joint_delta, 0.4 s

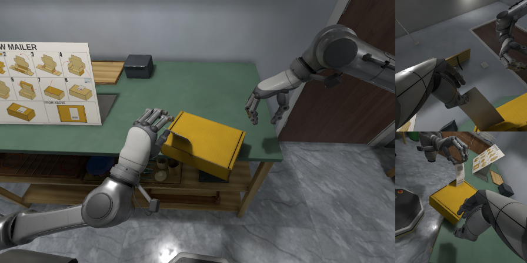R joints 63 60 -49 118 103 -73 -14, 539 -141 161, -15 -8 -99, 10 99 -10, 34, tips 14 26 134, 25 76 136, 6 76 135, -11 76 131. L joints 9 53 -59 139 -73 -57 96, 457 132 184, 89 -26 -38, -36 10 -93, 27, tips 15 -29 134, 24 -72 135, 6 -72 135, -12 -73 131. Torso joints 626. Base. Camera 131 9 561, 64 8 -76, 12 -99 0

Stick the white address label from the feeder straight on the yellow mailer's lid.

R318446514631172781852501t500501500i500500500m500500500r500500500 L500500500500499500501501t500500500i500500500m500500500r500501500 B500500500
